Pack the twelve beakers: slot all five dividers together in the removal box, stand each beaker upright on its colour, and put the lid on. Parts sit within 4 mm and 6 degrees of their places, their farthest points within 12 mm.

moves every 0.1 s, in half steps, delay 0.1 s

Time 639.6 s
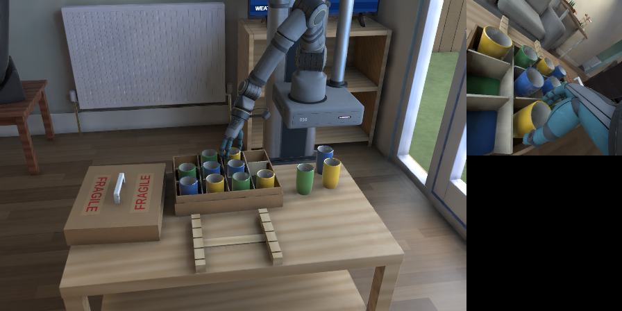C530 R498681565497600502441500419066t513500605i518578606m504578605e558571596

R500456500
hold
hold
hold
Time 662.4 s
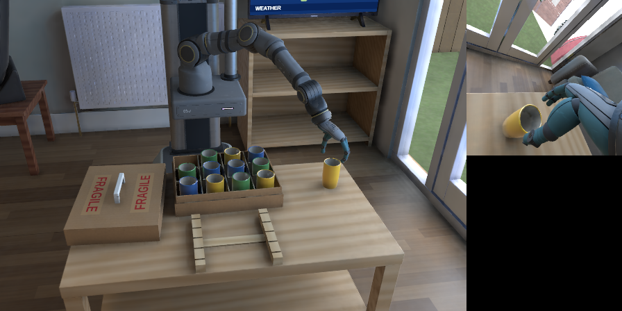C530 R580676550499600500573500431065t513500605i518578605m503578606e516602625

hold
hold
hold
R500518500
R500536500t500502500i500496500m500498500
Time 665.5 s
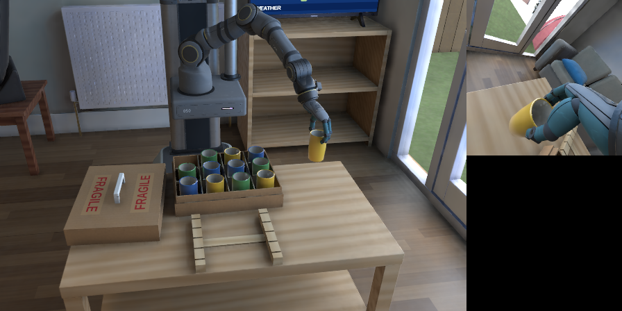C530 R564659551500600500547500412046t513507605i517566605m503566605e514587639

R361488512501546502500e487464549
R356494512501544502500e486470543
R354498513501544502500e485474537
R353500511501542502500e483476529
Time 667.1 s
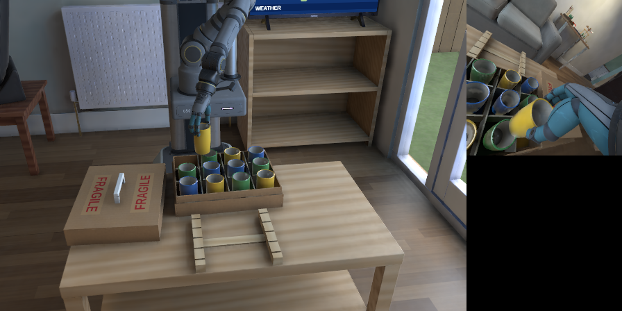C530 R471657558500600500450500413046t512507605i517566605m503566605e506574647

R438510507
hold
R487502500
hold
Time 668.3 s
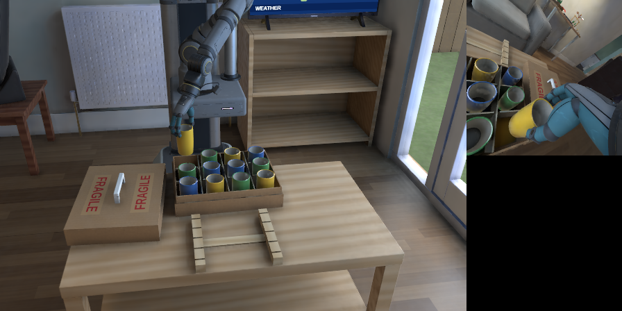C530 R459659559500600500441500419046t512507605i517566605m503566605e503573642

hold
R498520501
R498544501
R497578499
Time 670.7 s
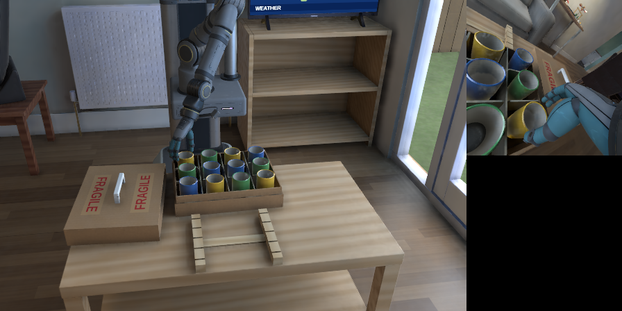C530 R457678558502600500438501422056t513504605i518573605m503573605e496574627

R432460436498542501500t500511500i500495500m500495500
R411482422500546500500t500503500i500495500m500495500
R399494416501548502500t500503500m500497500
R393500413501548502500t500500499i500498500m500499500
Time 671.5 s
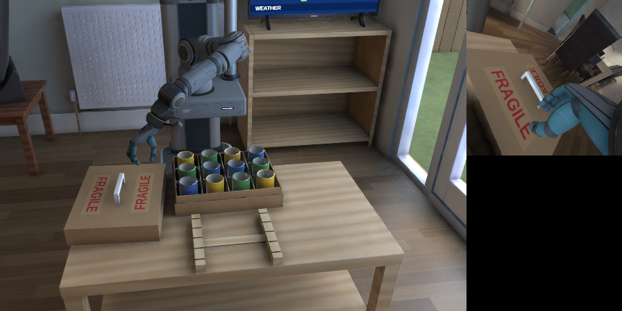C530 R428671532501600500407501464030t513518604i517560605m503561605e500604607

R415510429498544501500i500502500m500501500
R435520448498536501500
R456528462500526500500
R478522478500514500500
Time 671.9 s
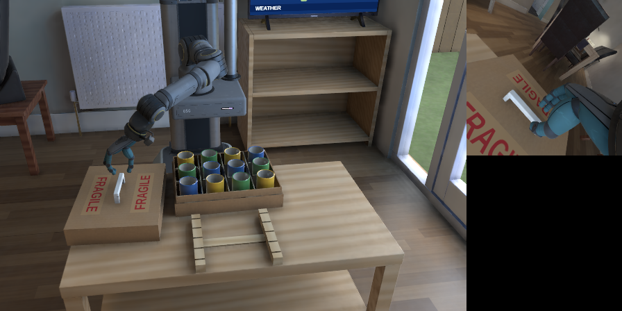C530 R414674521500600500401500488031t513518604i517561605m503562605e482616595

R490512489
R498502496498502501500
hold
R500498500
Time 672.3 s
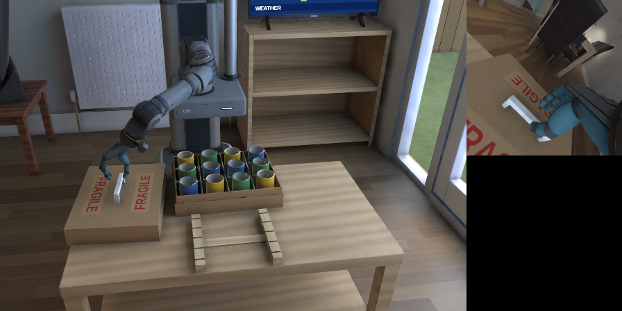C530 R412676519500600500400500493031t513518604i517561605m503562605e475619593

hold
R500510500
R501528502
R501540502t500504500i500496500m500496500
R499540503
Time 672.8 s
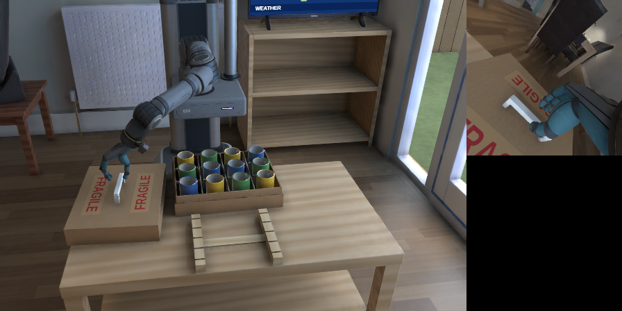C530 R413677519500600500400500493031t513518604i517561605m503562605e475620593

R500530500i500496500m500496500
Rt500503500i500496500m500496500
Ri500496500m500496500
Rt500502500i500496500m500496500
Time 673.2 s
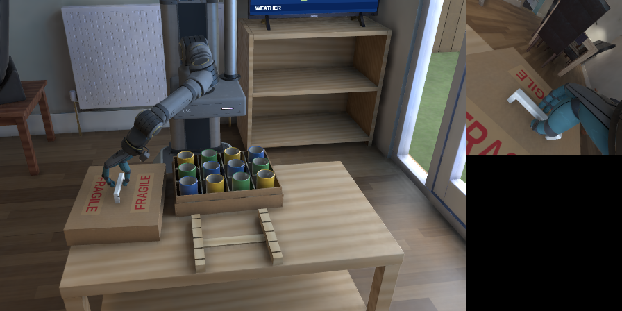C530 R413683520500600500400500493023t513522604i517557605m503557605e475623593

Rt500503500i500496500m500496500
Ri500496500m500496500
Rt499503500i500496500m500496500
Rt499503500i500496500m500495500
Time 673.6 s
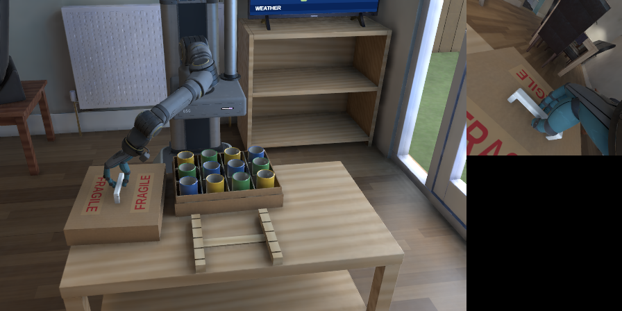C530 R413683519500600500400500493015t513524604i517552605m504552605e475623593

Rt500503500i500495500m500495500
Rt500502499i500498499m500500499
Rt501508498i500496498m500499499
Rt501513496i500494497m500498498
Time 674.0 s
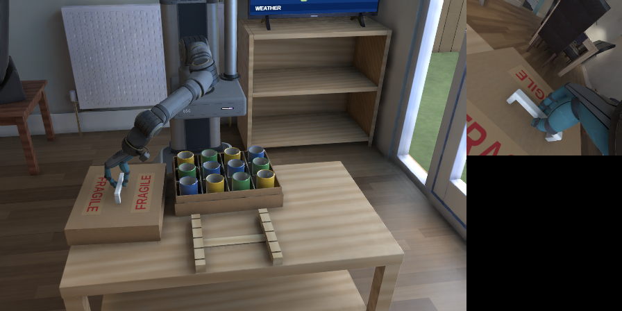C530 R413683519500600500400500493012t513524604i518549605m503550605e475623593

R500496500t501513496
R498488501t501513496i499492497m500495498e503500501
R498474501500498500500e508494503
R498450501500494500500
R500422500500490500500
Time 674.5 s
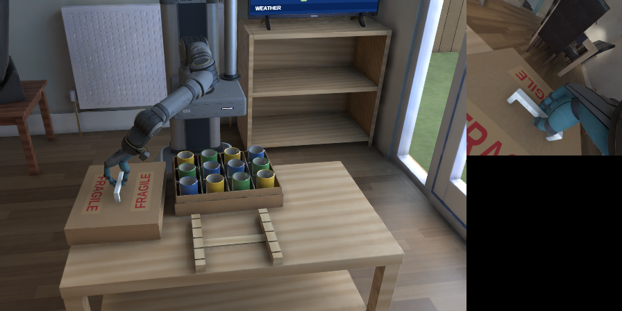C530 R412682520500600500400500492010t513527604i517549605m503550605e475622593

R503394501500486500500
R513380504500484500500
R535384511500482500500
R556400519500480500500e559438528
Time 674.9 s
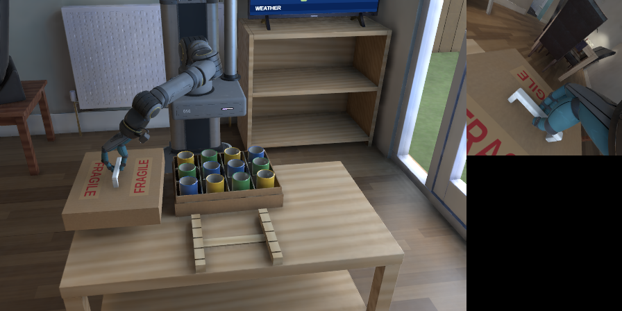C530 R413669520500600500401500487010t513527604i517549605m503549605e478614594

R564428519500476500500e567454535
R561454518500470500500e560458535
R556472517500464500500e556460539
R558480518500458500500
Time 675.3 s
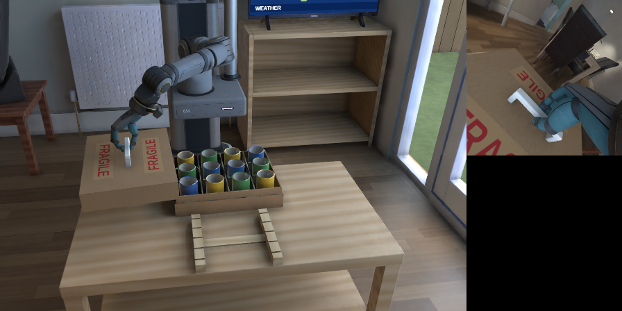C530 R422653523500600500404500472010t513527604i517549605m503549605e489605599

R561484518500454500500
R566488520502454499500
R570490523502454499500
R574492523502454499500
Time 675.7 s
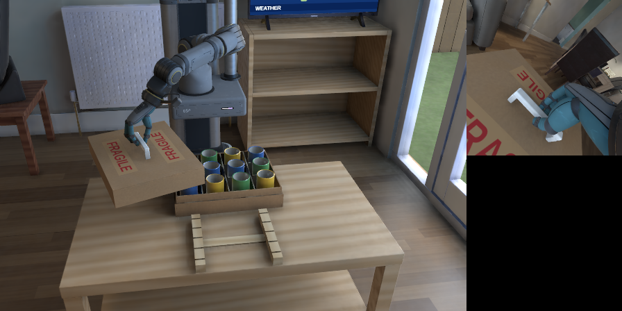C530 R433650526500600499414500449010t513527604i517549605m503549605e497596607

R580492525500454500500
R584496525500454500500
R590498526500454500500
R590498528500454500500e511452562
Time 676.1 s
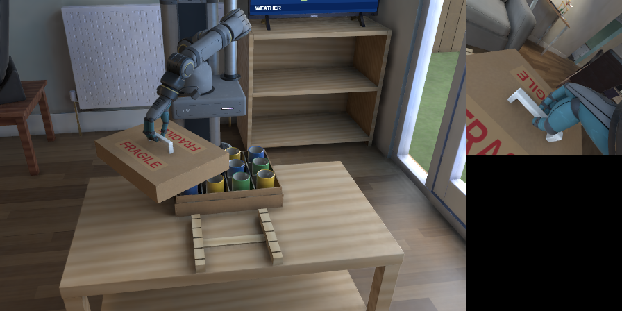C530 R446649530500600500431500428010t513527604i517549605m503549605e501587617

R592498527502454499500
R590498528502454499500
R590500526502454499500
R585500526499454498500
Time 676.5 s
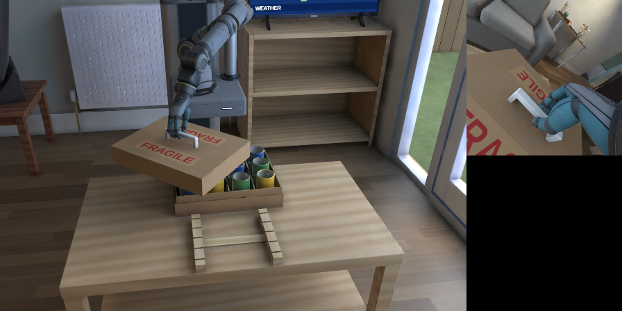C530 R461649535500600500453500412010t513527604i517549605m503549605e502579627

R582502524499454498500
R574504523499454498500
R569506521502454499500
R564508519502454499500
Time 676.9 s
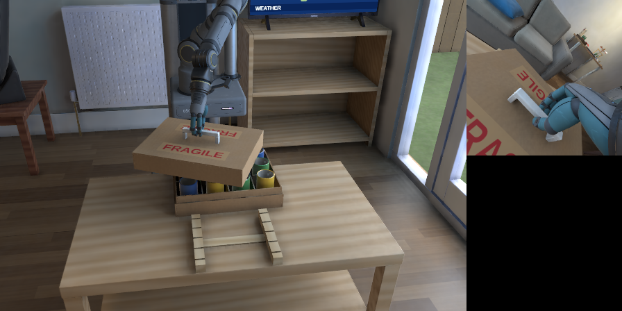C530 R475649539500600500478500403010t513527604i517549605m503549605e497571634

R561512518500458500500
R558520518500464500500
R550530515500468500500e474490493
R539536511500472500500e476494483
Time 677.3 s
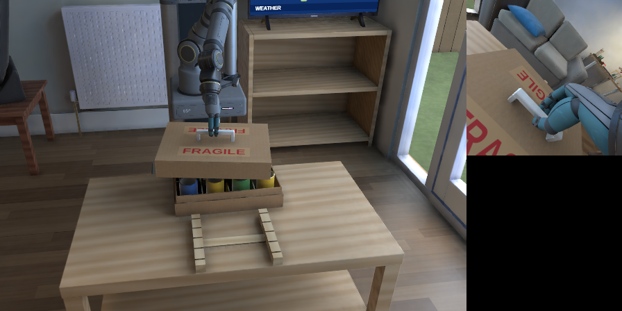C530 R486652543500600500503500400010t513527604i517549605m503549605e490566636

R523528506e481498485
Re487498491
hold
hold
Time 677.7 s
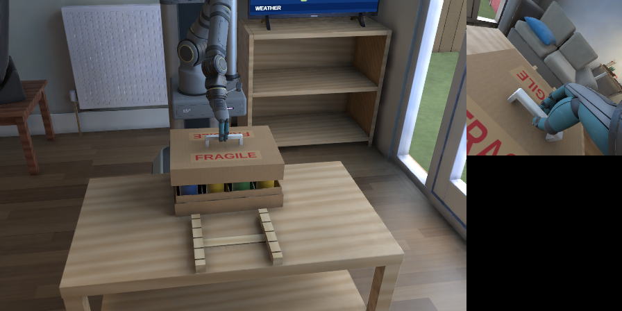C530 R491657544500600500515500401010t513527604i517549605m503549605e487565634

Rt500512496
hold
R504502496503498501500
R512508489504496504500
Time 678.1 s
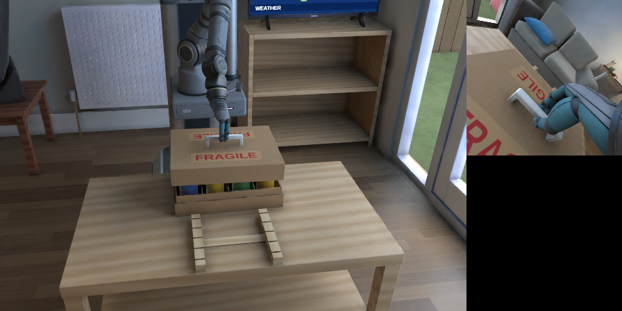C530 R491657544500600500515500401010t513527604i517549605m503549605e487565634

R518512482508494507500
R523514479510494511500
R518516482509496509500
R511522490
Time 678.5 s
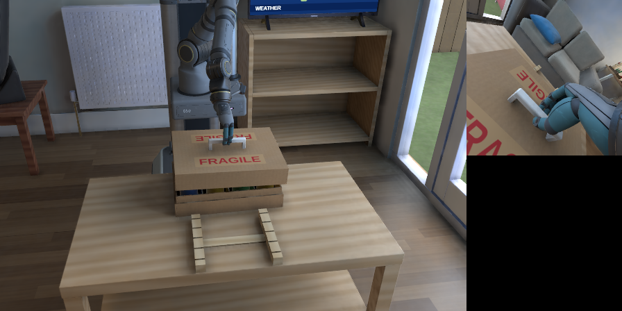C530 R494659542495600505518505402010t513527604i517549605m503549605e491568632

R503524496e513514487
R496526502e504508489
R494522505
R488516508
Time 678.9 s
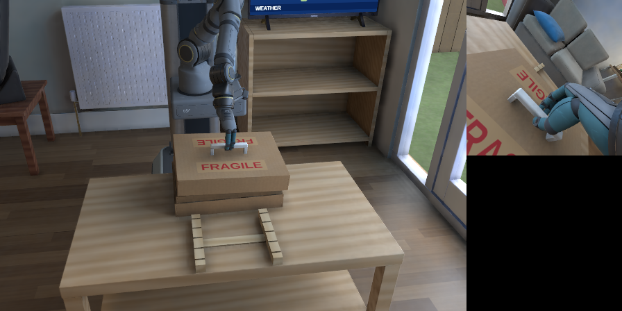C530 R495663541494600506518507402010t513527604i517549605m503549605e495572629

R487510509
R487504509
R487504509499500498500
R489508510498500496500
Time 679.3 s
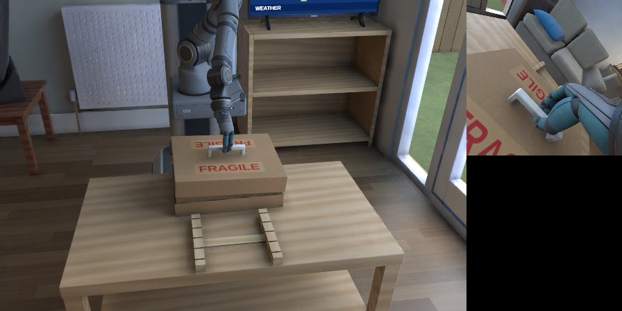C530 R493665542494600506518507402010t513527604i517549605m503549605e493571629

R490510507495500494500
R492510506495500494500
R491508505494500492500
R494508505495500494500
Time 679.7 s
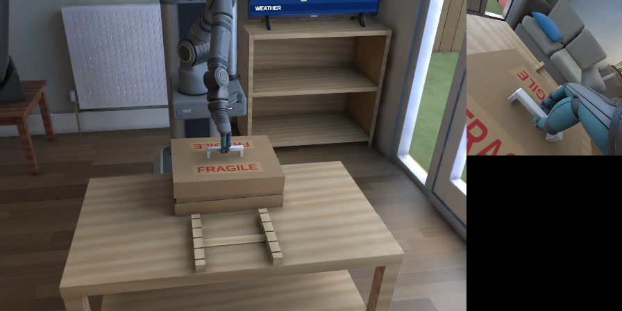C530 R492667544497600503518504402010t513527604i517549605m503549605e489569628

R495506503493500495500
R497506504495500494500
R498502501496500496500
hold
